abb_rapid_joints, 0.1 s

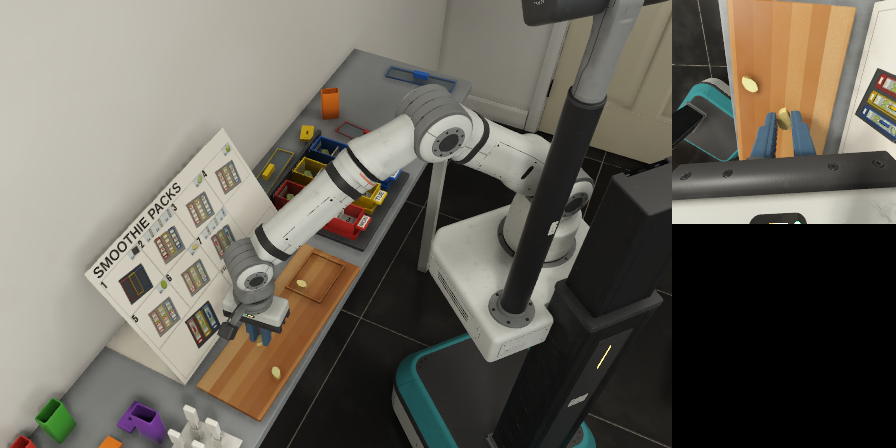R joints -91 44 82 0 53 -47, 49 627 922, 0 0 -100, 67 74 0, 15. Torso joints 505. Base. Camera -616 748 2003, 61 -25 -75, -38 -92 0
MoveAbsJ [-91.0,44.2,82.3,0.1,53.3,-46.6], vmax, fine, tool0;
g_MoveTo 15.3;
Set_torso [504.5];
Set_base [0.0,0.0,0.0];

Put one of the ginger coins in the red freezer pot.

MoveAbsJ [-89.1,39.9,87.8,0.0,52.0,-32.5], vmax, fine, tool0;
g_MoveTo 14.2;
